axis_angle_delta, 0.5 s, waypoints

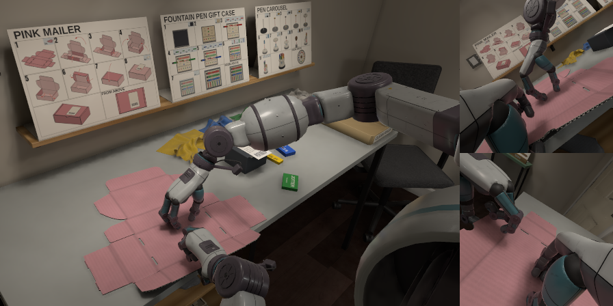R 715 -16 23, 0 -1 -100, 17 99 -1, 29, tips 21 33 153, 30 81 154, 6 83 154. L 584 63 20, 44 -7 -90, -89 13 -44, 30, tips 24 -23 134, 25 -92 135, 8 -54 93. Base. Camera 109 525 763, 55 -65 -52, -72 -69 10

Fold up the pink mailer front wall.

right position: 0.0 -0.3 -1.1; rotation: -0.98 0.00 -0.18 0.6; gripper: 3.2; thumb: 0.0 0.0 0.0; index: 0.0 0.5 0.1; middle: 0.0 0.0 0.0
left position: 0.2 0.0 0.3; rotation: 0.26 0.97 0.03 1.0; gripper: 2.8; thumb: 0.0 -0.1 0.0; index: 0.0 0.1 0.0; middle: 0.0 0.0 0.1
base: 0.0 0.0 0.0
